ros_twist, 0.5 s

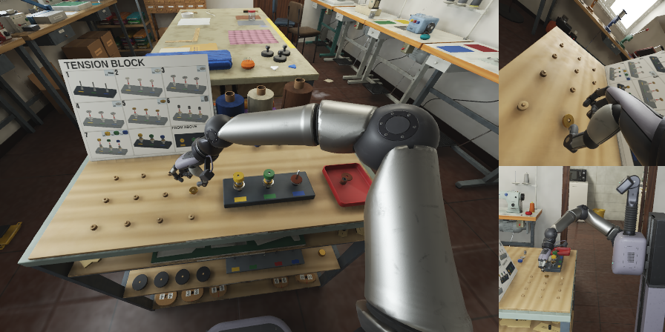R 474 111 48, -10 4 -99, 37 93 0, 25, tips 14 13 91, 13 66 91, 5 36 62, -8 34 55. Base. Head -7 47. Camera 130 -10 471, 68 -8 -73, -12 -99 0

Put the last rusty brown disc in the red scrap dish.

twist: {linear: {x: -0.001, y: -0.001, z: 0.008}, angular: {x: 0.00, y: 0.00, z: 0.00}}
gripper: {position: 0.025}
thumb: {thumb_x: 0.000, thumb_y: -0.002, thumb_z: 0.003}
index: {index_x: 0.000, index_y: 0.003, index_z: 0.005}
middle: {middle_x: 0.000, middle_y: 0.000, middle_z: 0.004}
ring: {ring_x: 0.000, ring_y: 0.000, ring_z: 0.000}
cmd_vel: {linear: {x: 0.000, y: 0.000}, angular: {z: 0.000}}
head: {pan: 0.00, tilt: 0.00}
